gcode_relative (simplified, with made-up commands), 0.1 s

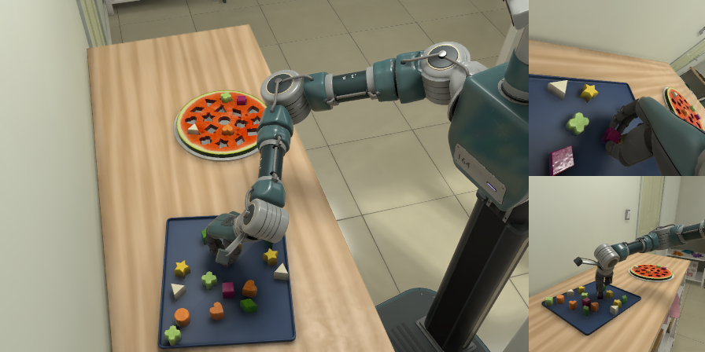R 557 -201 35, 0 0 -100, 38 -92 0, 19, tips 15 30 124, 24 63 125, 6 64 125, -10 40 61, -21 40 55. Base. Camera 803 465 1067, -31 -60 -74, -89 46 0

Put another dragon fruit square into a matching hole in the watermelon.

G91 G1 X0.1 Y-0.5 Z3.2 A0.0 B0.0 C0.0 S4.2
